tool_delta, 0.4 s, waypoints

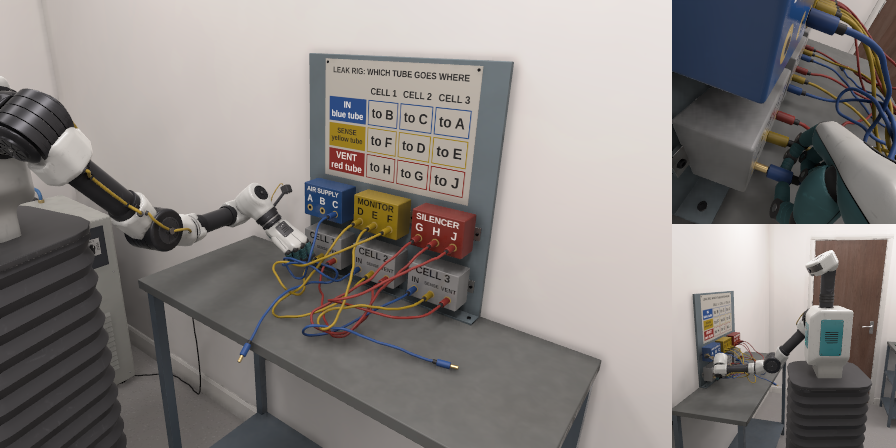R -85 594 1265, 24 94 25, 74 0 -67, 2, tips 17 33 107, 19 56 109, 6 45 63, -10 43 56, -22 42 51. Base. Camera 636, 0 36 93, 100 -1 0

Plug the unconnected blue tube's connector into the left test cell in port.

R505499499500500499498t501508495i501487492m500499501r500500500l501500501 B500500500
